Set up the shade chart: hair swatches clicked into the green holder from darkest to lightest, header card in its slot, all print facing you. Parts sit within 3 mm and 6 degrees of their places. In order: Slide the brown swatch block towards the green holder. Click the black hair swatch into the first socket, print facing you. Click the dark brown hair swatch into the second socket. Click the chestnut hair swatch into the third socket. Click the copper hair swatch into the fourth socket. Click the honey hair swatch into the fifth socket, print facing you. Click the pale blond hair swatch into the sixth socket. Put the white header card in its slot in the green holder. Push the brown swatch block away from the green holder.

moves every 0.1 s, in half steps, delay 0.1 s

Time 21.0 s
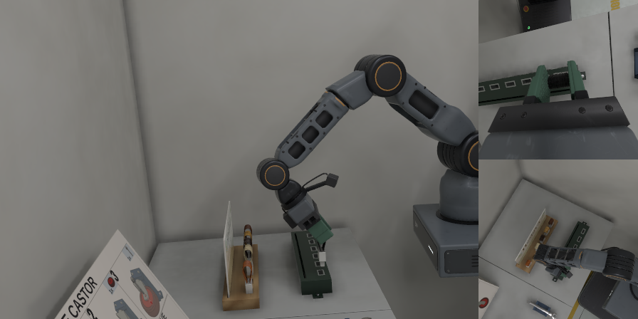C513 R544617552558581499499500400030e581526567

R500500500500500500500
hold
R497500501
R492504503
R487510503501502498500
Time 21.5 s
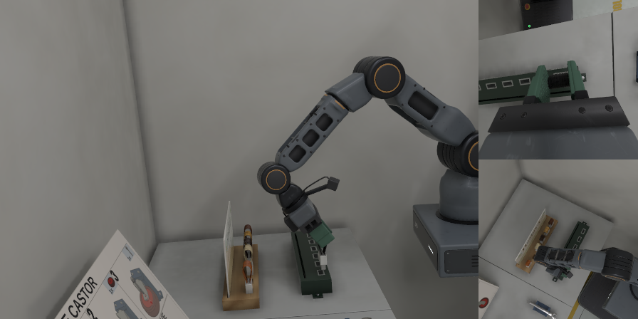C513 R544617552558582500499500400030e581526567

R490512502
R497512501
R500514500
R501516498
R501512498
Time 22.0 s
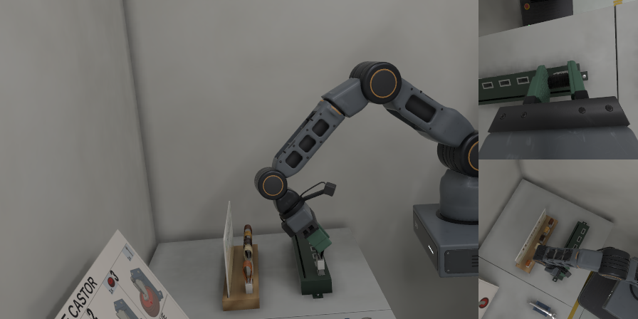C513 R542621552559581499498501400030e578529567

hold
hold
hold
R500510500
R500520500
R500524500
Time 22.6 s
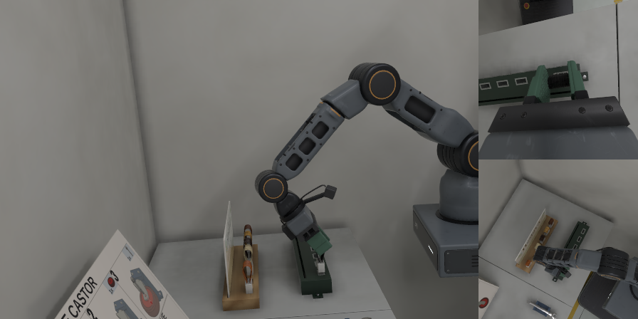C513 R543623552558581500498501400030e578530567

R500524500
R502524501
R504522502
R504510502
R504498502
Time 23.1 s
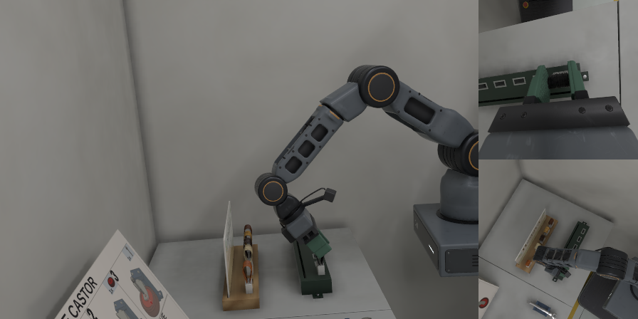C513 R542624552558581499498500400030e577531567

R504496502
hold
hold
R502496501500500500510
R502496501500500500509
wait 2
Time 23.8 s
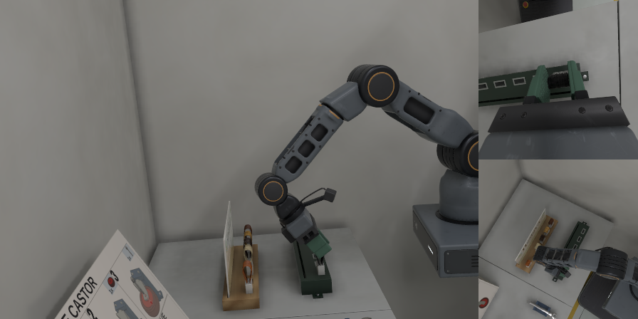C513 R542624552558581499498500400032e577530567

R500500500
hold
R500486500
R497460501
R495444502500504500500
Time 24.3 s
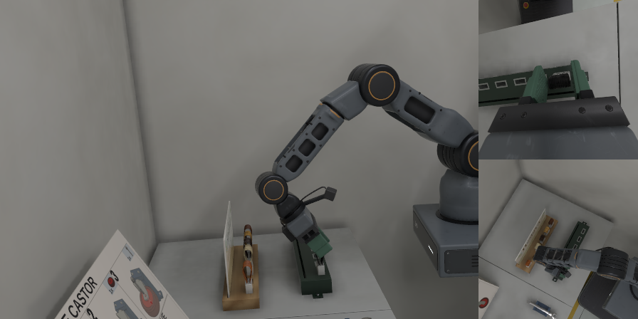C513 R542623552558581499498500400039e578529567

R492446503500514500500
R488462505499526502500
R487484507499534502500
R487496507497538501500
R487500507498540499500
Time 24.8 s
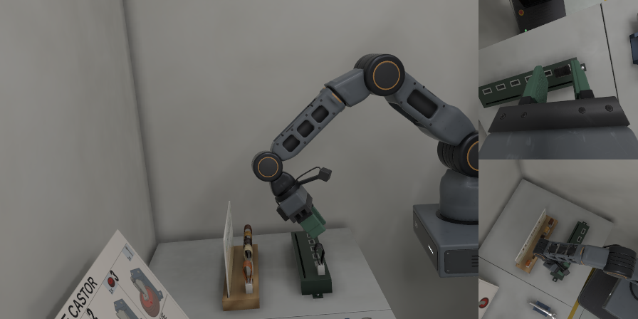C513 R540612553556582489481500402039e581525571

R487500507498540499500
R487500507498540499500
R487498509498540499500
R487498509499540497500
R487500509498540499500
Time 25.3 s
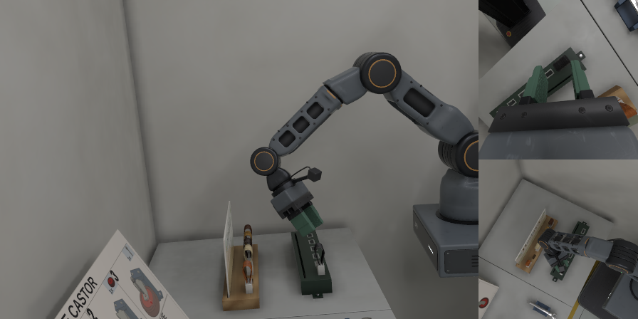C513 R536611555548581467444499417039e582523577

R485500508498538499500
R485500508498538499500
R487500509500540500500
R487502509500540500500
R486502511499538502500
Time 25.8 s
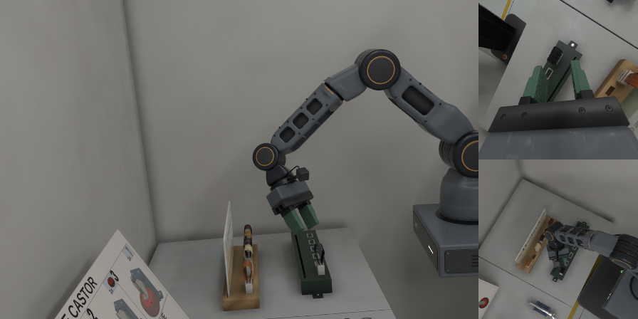C513 R533612557535580452420499440039e583522581

R484502510499538502500
R484500510500540500500
R487500509498540499500
R486502511498540499500
R483502512500540500500
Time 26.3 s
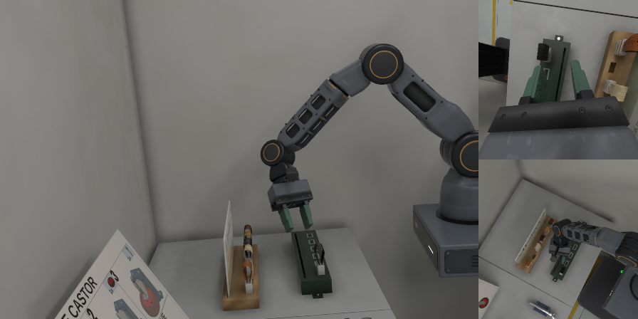C513 R529612559515580442404499473039e586519584

R484502510500538500500
R486502511500538500500
R485500512498540499500
R485500512498540499500
R485502512500540500500
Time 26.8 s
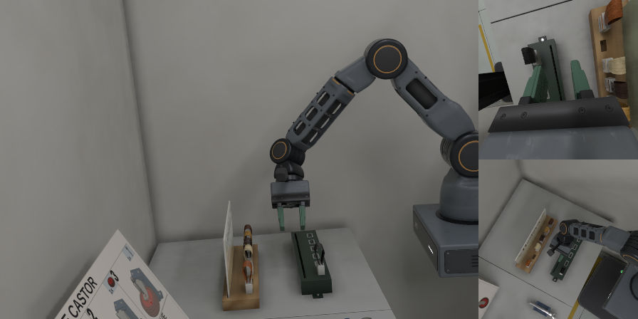C513 R525613562494580440400499509039e590516585

R485502512500540500500
R485502512500538500500
R484502514500538500500
R484500514500540500500
R487500513502540501500
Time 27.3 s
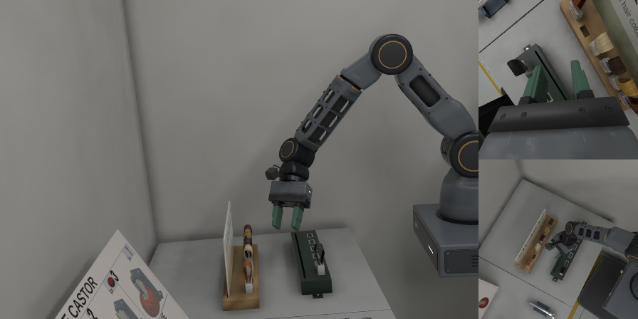C513 R520613566473580446410500544039e593514586

R487502513503538499500
R486504515504538496500
R484504514503538495500
R484502514504540496500
R486502515505540494500
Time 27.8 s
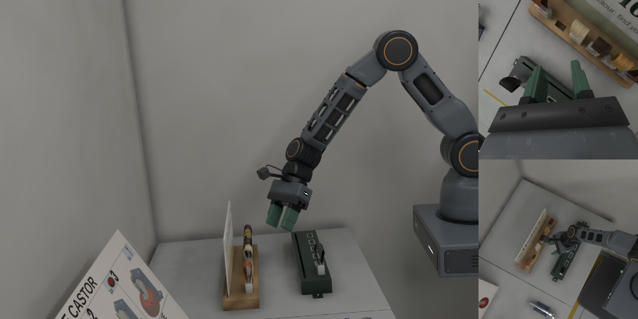C513 R516614569458582461432500573039e595512584

R486504515507538495500
R484504514506538496500
R484502514504540500500
R486502515501540503500
R486502515499538506500
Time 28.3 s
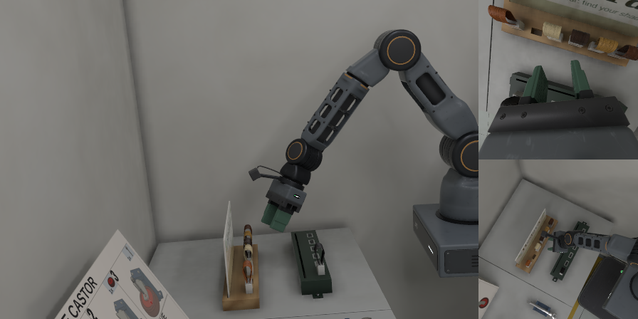C513 R512615573451585482463498593039e596512581

R484502514498538508500
R485502512495536509500
R487502513495532511500
R490502511495522509500
R496500504498510504500
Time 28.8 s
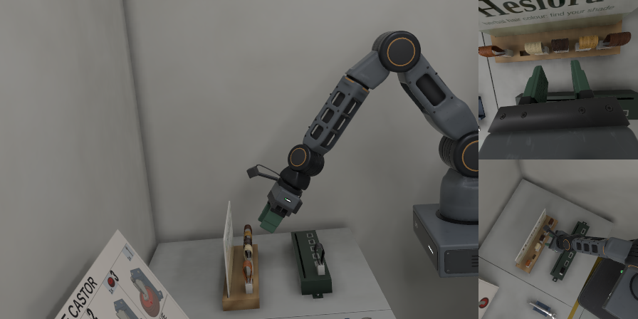C513 R508615577441581498496499600039e594513579

hold
hold
R481508502
R462518501
R451528500499502502500
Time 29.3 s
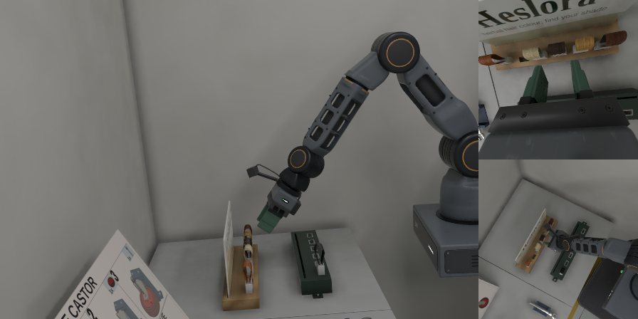C513 R505617578440580500500500600039e591515579

R451530500
R461528498
R470526501500502500500
R478524500
R482524500501500498500
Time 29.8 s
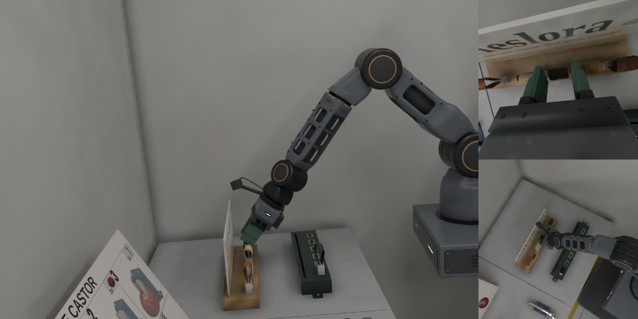C513 R495624578439579500501501600039e583522579

R489516499501500498500
hold
hold
R500498500500500500461
hold
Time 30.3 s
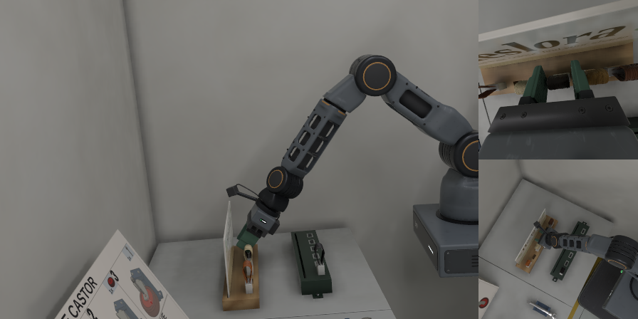C513 R493627578439580501502500600039e580525579

hold
hold
hold
hold
R500496500
R503480499501500503500
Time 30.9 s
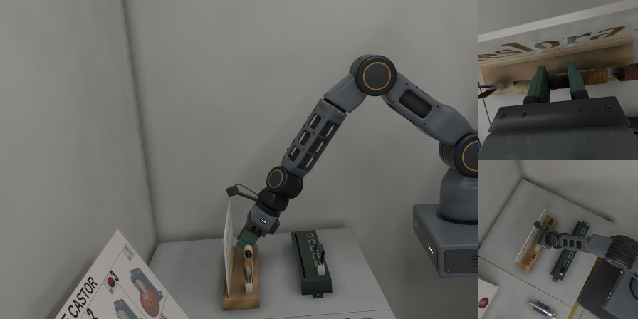C513 R493627578439580501502500600030e580525579

R507462499500500504500
R514452498500498504500
R527452496
R550456490
R571460480
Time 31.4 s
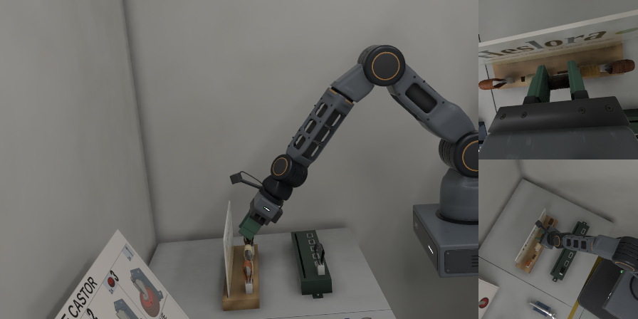C513 R496618578437578500501500600030e587519579

R585476469499500497500
R591492463500500496500
R591504461500500496500
R590508460
R579516468
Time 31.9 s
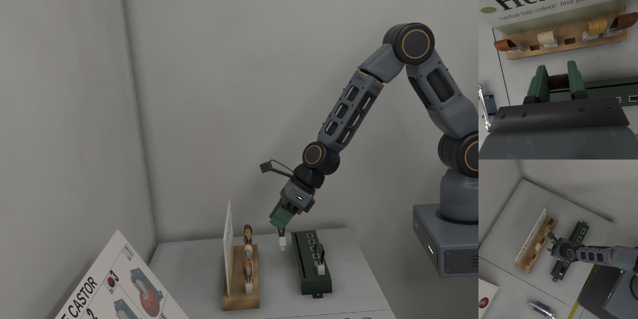C513 R517612570439579500501500600030e603508576

R566524480
R550526490500498500500
R536522496
R519514498
hold
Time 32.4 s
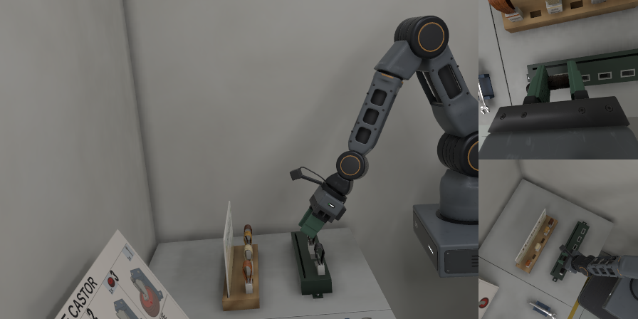C513 R534617565439579500500500600030e608506574

hold
R500500500
hold
R507504499
R513508500501502498500
R509512500
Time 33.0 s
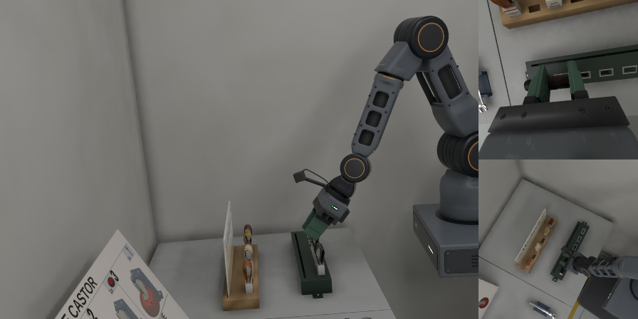C513 R535618565439579500500500600030e608506574

R502512501
R497516501
R499516502501500498500
R500512500
hold
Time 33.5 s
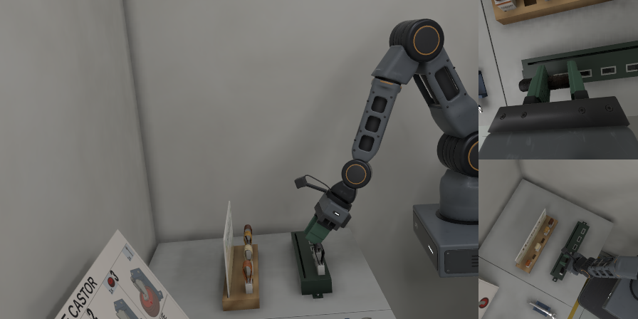C513 R536622565440580501501499600030e605508573

hold
hold
R500510500
R500520500
R500524500
R500520500
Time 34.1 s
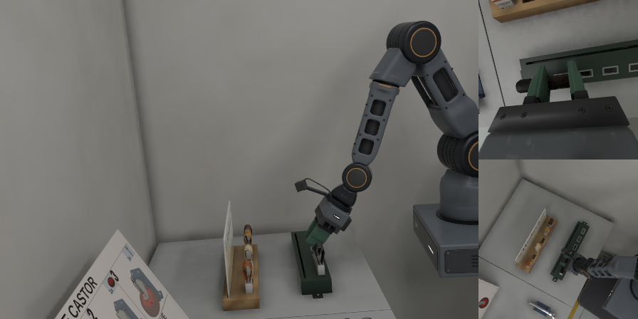C513 R536624565440580501501499600030e602509572

R502522501
R500518500
R500506500
R500496500
R500492500
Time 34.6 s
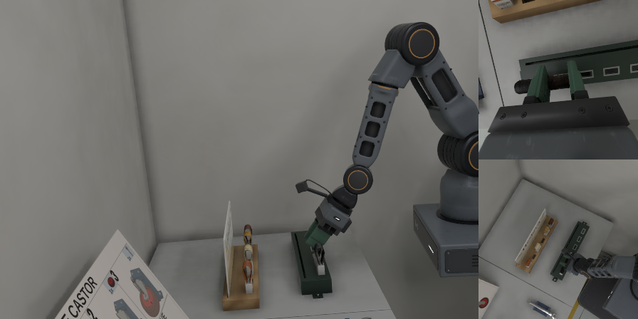C513 R536625565439579501501499600030e602509572

R500492500500500500500
hold
hold
R500492500499500502510
R500492500499500502509
hold
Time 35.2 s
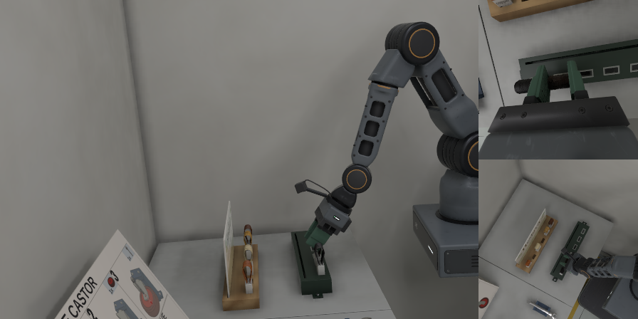C513 R536625565440580501501500600030e602509572

hold
R502496501
R496476500501500503500
R491454504502500505500
R481446520
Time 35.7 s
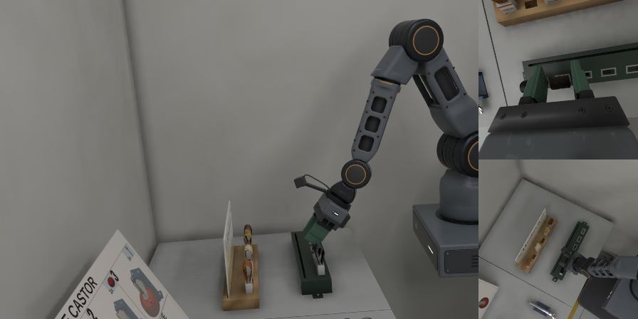C513 R535620565438579501501499600039e605507573

R466456541501502498500
R450478567501506494500
R443500586500506491500
R441510594499504488500
R441510594500502491500
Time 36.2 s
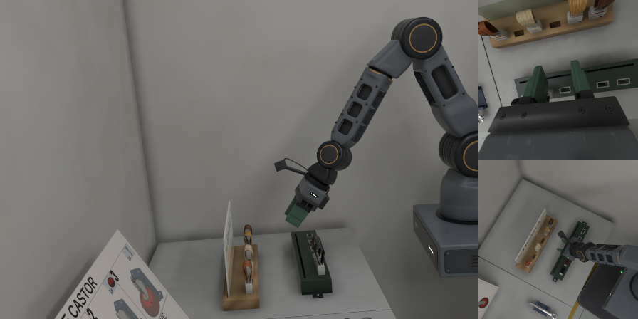C513 R524613580442581503504499600039e607506579

R442510592499500493500
R445510586498498495500
R456508570499496497500
R469504547
R485502521
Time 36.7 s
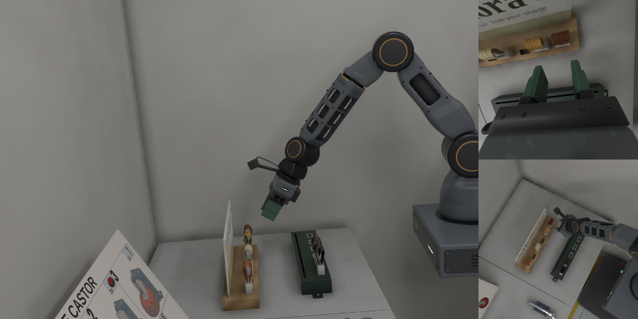C513 R509616602446584501502500600039e594514589

R495500506500500500500
hold
hold
R480510499
R461518498500498500500
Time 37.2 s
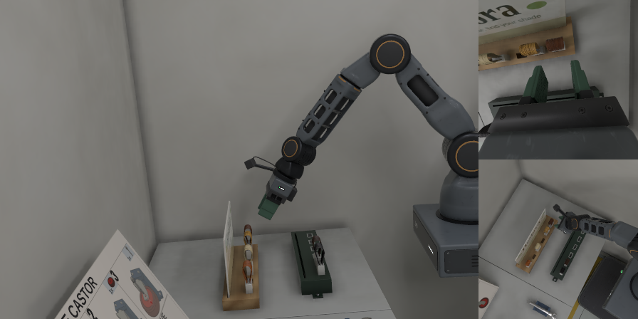C513 R508616603446584501502500600039e594514590

R449526499
R449526499
R461528498
R471528499501500498500
R480526499
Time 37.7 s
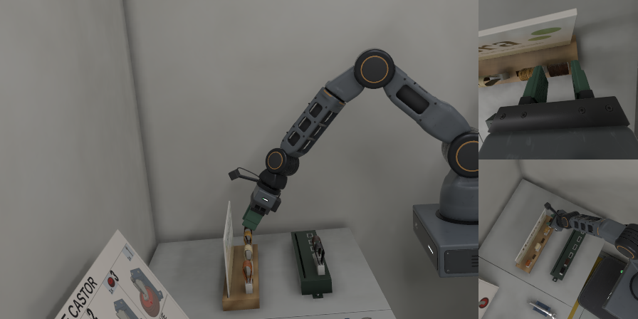C513 R496623603447585500501500600039e584522591

R484524501501500498500
R491516500
hold
hold
R500500500500500500461
